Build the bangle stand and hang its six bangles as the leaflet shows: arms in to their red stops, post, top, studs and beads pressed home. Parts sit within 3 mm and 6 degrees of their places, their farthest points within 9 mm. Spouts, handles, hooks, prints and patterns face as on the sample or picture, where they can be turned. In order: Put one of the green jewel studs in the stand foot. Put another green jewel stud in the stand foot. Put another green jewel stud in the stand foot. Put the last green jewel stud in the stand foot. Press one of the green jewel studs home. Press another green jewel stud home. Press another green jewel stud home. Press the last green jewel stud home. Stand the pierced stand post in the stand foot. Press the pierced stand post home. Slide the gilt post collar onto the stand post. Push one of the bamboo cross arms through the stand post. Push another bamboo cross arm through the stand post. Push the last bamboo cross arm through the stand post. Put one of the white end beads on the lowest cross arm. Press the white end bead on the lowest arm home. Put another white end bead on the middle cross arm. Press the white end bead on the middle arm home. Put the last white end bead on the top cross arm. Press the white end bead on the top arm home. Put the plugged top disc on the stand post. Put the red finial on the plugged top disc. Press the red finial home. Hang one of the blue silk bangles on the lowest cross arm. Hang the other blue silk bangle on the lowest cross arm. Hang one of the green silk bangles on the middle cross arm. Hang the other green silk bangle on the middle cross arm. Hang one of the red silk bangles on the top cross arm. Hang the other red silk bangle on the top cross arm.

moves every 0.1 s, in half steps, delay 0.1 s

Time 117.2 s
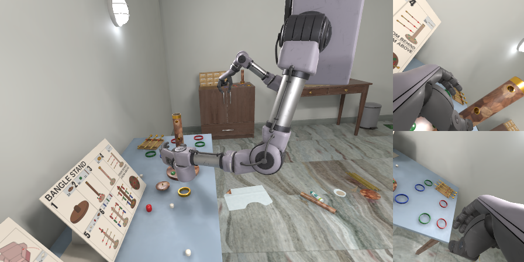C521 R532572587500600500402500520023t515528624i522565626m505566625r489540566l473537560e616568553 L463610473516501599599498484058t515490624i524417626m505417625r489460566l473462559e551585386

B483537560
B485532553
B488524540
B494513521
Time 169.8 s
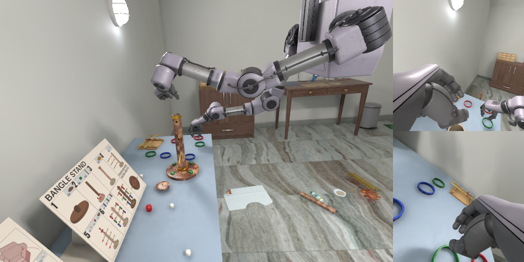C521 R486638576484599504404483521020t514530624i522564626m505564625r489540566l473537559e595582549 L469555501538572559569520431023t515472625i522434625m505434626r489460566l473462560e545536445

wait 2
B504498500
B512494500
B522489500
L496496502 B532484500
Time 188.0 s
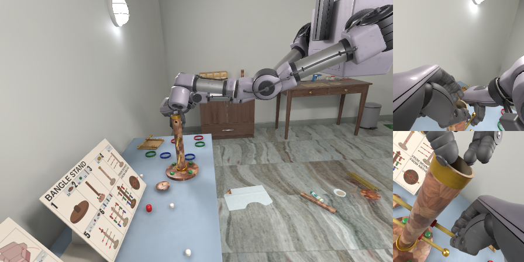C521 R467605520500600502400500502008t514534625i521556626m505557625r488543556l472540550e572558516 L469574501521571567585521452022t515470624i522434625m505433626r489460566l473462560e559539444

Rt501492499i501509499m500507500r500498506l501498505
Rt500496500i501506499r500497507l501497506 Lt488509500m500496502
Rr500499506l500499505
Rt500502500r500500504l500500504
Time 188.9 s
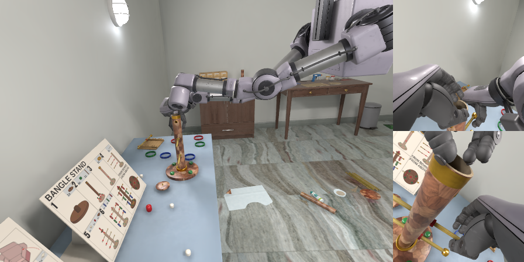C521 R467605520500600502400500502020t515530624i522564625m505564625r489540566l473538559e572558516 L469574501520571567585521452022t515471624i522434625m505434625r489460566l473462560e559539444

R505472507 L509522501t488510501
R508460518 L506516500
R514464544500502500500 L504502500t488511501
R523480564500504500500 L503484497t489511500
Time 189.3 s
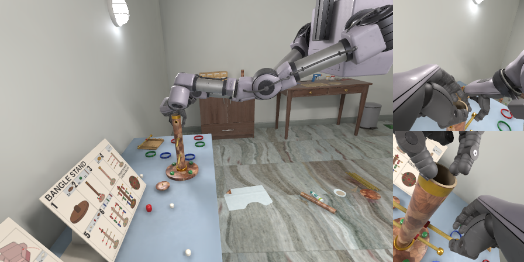C521 R468598525500600502400500503020t515530624i522564625m505564625r489540566l473538559e572559518 L469573501521571567585521452025t512472625i522434625m505431627r489460566l473462560e559538444

R532510576500506500500 L512462486t492510500m500500499
R536538576500510500500 L522440475500500500500t503499500m500503498
R541560572500512500500 L536430463t509493500m500504498
R544572562498512501500 L544424455t510491499
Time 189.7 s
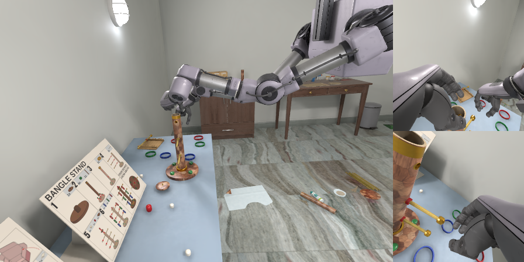C521 R476604541500600501400500509020t515530624i522564625m505564625r489540566l473538559e579567527 L473562496521571567585520452030t508479625i522434625m505433626r489460566l473462560e563546444

R546578552498512501500 L548422449t507494499
R547580545500510500500 L546424450
R550582542500510500500 L546424450t501499500
R551582539500508500500 L544428455
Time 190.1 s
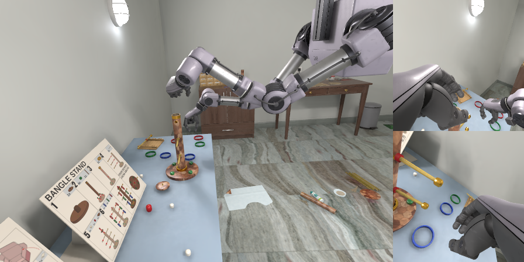C521 R486621551500600500401500517020t515530624i522564625m505564625r489540566l473538559e589575533 L483546486520572567585521452024t515473624i522434625m505434625r489460566l473462560e567552442

R552578535500508500500 L534446466
R547572530500506500500 L519466479
R535554522500504500500 L509486490
R523534514
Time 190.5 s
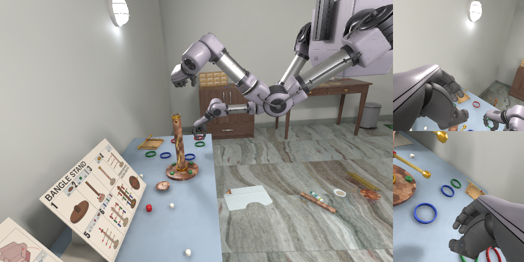C521 R496636557500600500402500521020t515530624i522564625m505564625r489540566l473538559e598580537 L488538480521571567585520452024t515472624i522434625m505434625r489460566l473462560e566553439

R511516506500502500500 L500500500
hold
hold
hold
hold
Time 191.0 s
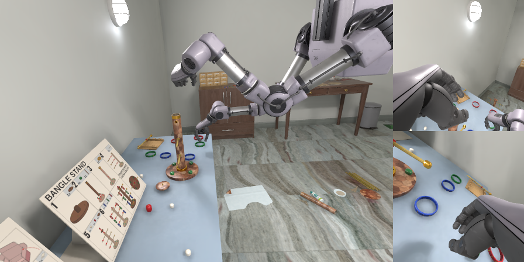C521 R497638558500600500402500522020t515530624i522564625m505564625r489540566l473538559e600580537 L488538480521571567585520451024t515472624i522434625m505434625r489460566l473462560e566553439

hold
R498500501
hold
R498500501
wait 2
B502499500
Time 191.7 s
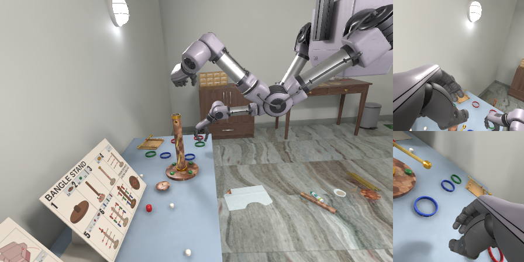C521 R497638558500600500402500522020t515530624i522564625m505564625r489540566l473538559e599580537 L488538480521571567585520451024t515472624i522434625m505434625r489460566l473462560e566553439

B507496500
B515491500
B523487500
B531482500
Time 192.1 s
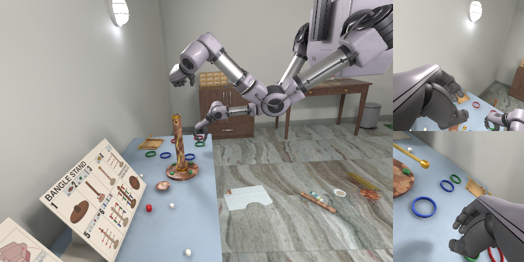C521 R493638560500600500402500522020t515530624i522564625m505564625r489540566l473538559e594580541 L485538483521571567585520452024t515472624i522434625m505434625r489460566l473462560e561553442

B537478500
B544475500
B549472500
B552470500
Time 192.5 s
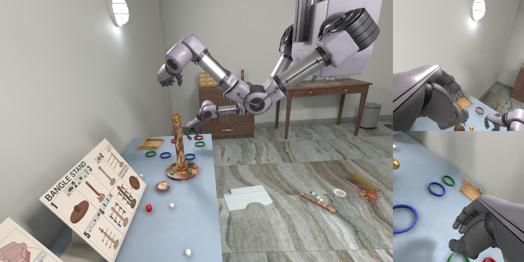C521 R476638571500600500402500522020t515530624i522564625m505564625r489540566l473538559e576580551 L468538493521571567585520452024t515472624i522434625m505434625r489460566l473462560e543553453

B556468501
B560465501
B561464500
B562464500
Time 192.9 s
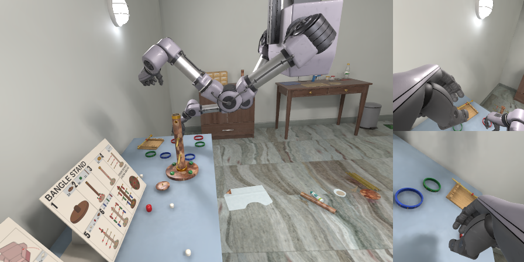C521 R452638585500600500402500522020t515530624i522564625m505564625r489540566l473538559e551580566 L443538507521571567585520452024t515472624i522434625m505434625r489460566l473462560e518553468

B560465500
B559466500
B557467500
B553469500
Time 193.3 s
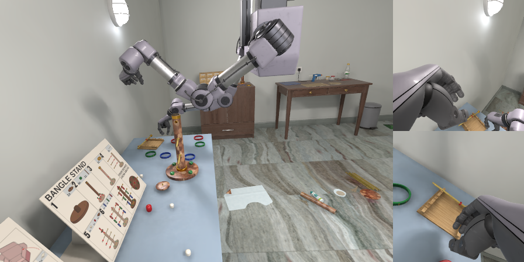C521 R426638601500600500402500522020t515530624i522564625m505564625r489540566l473538559e525580582 L418538523521571567585520452024t515472624i522434625m505434625r489460566l473462560e493553483

B548472500
B544475500
B537479500
B531482500
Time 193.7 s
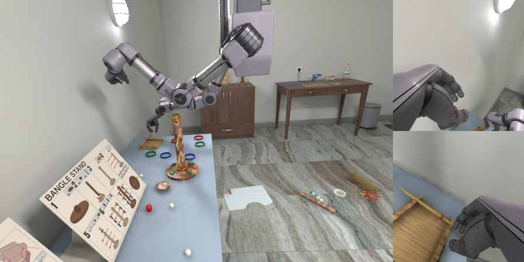C521 R406638613500600500402500522020t515530624i522564625m505564625r489540566l473538559e507580593 L398537535521571567585520452024t515472624i522434625m505434625r489460566l473462560e474553495

B523486500
B516491500
B508496500
hold
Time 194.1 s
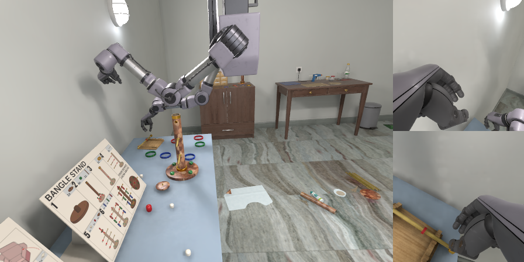C521 R397638618500600500402500522020t515530624i522564625m505564625r489540566l473538559e499580597 L388538541521571567585520452024t515472624i522434625m505434625r489460566l473462560e466553499

hold
hold
hold
hold
